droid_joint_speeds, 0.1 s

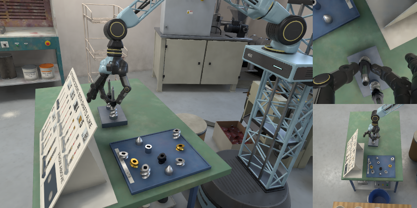R joints 12 59 25 73 -11 46 26, 902 86 119, 7 23 -97, 95 -32 -1, 24, tips 0 -25 176, 30 95 177, 0 22 178, -30 95 177. Torso joints 631. Camera 948 927 532, -24 -86 -46, -97 24 6

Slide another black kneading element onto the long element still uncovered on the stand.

[-0.01, 0.05, -0.01, -0.01, 0.00, -0.04, -0.01, 0.94, 0.000, 0.000, 0.000, 0.000, 0.000, 0.000, 0.000, 0.000, 0.000, 0.000, 0.000, 0.000, 0.000]
